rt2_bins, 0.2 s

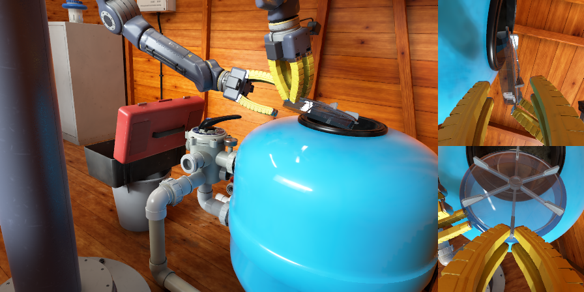R 605 -101 694, 35 9 -93, 24 -97 0, 3. L 615 -1 674, 67 -72 -16, 32 9 94, 60. Camera 229 -725 804, 28 90 -32, 96 -28 5

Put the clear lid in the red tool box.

0 128 128 128 128 128 128 255 140 115 123 127 128 128 123
